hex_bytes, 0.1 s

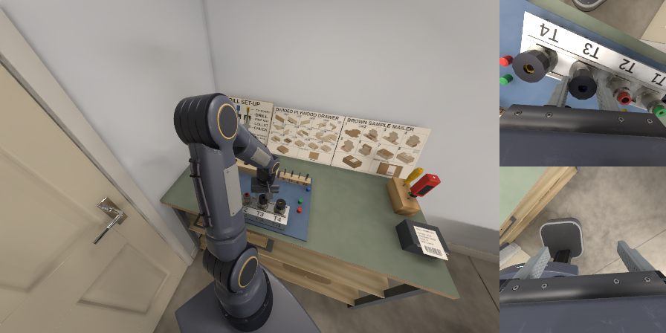R 503 401 -56, 0 100 0, 59 0 -80, 110. L 60 622 422, 0 100 0, -100 0 2, 42. Base. Head 54 45. Camera 1598, 0 71 71, 100 0 0

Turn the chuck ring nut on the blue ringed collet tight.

8008008008008008000008008008008008008007AC800800800800800
